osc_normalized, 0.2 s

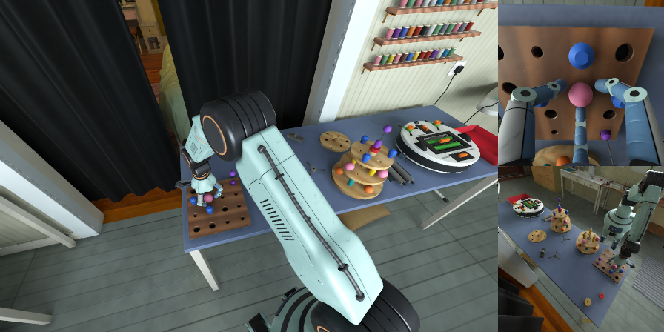R 529 81 35, 0 0 -100, 70 -71 0, 49, tips 0 -33 147, 28 16 146, -28 16 146. Base. Camera 41 170 745, 58 -34 -74, -51 -86 0

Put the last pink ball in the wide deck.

[-0.001, 0.001, -0.005, 0.000, 0.000, 0.000, 0.33, 0.000, 0.012, 0.000, -0.013, -0.006, 0.000, 0.009, -0.008, 0.000, 0.000, 0.000, 0.000]
